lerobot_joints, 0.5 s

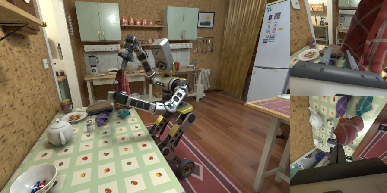R joints 150 -9 -120 47 -35 86 120, 467 70 1160, 41 15 -90, -86 -28 -44, 2. L joints 72 30 -46 65 138 -74 -76, 552 68 1003, -5 -100 -8, -98 7 -17, 42. Torso joints 238. Base. Camera 796 983 1268, -45 -84 -31, -87 48 -4
{"right_j1.pos": 150.1, "right_j2.pos": -8.5, "right_j3.pos": -120.2, "right_j4.pos": 47.2, "right_j5.pos": -35.5, "right_j6.pos": 85.7, "right_j7.pos": 120.4, "right_grip.pos": 2, "left_j1.pos": 71.9, "left_j2.pos": 30.4, "left_j3.pos": -46.5, "left_j4.pos": 64.5, "left_j5.pos": 137.6, "left_j6.pos": -74.3, "left_j7.pos": -75.8, "left_grip.pos": 38, "t1.pos": 237.9, "forward.pos": 0.0, "left.pos": 0.0, "turn_left.pos": 0.0}

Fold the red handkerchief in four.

{"right_j1.pos": 150.1, "right_j2.pos": -8.5, "right_j3.pos": -120.2, "right_j4.pos": 47.2, "right_j5.pos": -35.4, "right_j6.pos": 85.8, "right_j7.pos": 120.4, "right_grip.pos": 0, "left_j1.pos": 71.9, "left_j2.pos": 30.4, "left_j3.pos": -46.5, "left_j4.pos": 64.5, "left_j5.pos": 137.6, "left_j6.pos": -74.3, "left_j7.pos": -75.8, "left_grip.pos": 0, "t1.pos": 237.9, "forward.pos": 0.0, "left.pos": -0.1, "turn_left.pos": 0.0}
